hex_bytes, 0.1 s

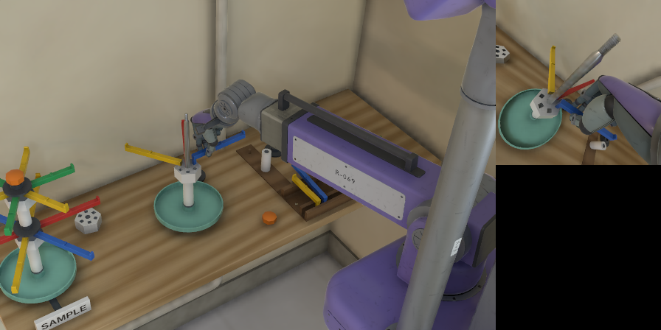R -62 1121 1314, 2 100 -3, -58 4 82, 7, tips 14 36 122, 24 57 122, 5 58 122, -8 28 65, -17 31 56. Base. Camera 1297, 2 66 75, 100 -3 0

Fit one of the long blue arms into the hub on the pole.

8027FB82D7C97F4800FFF800800800800800800800800800800800800800800800800800800
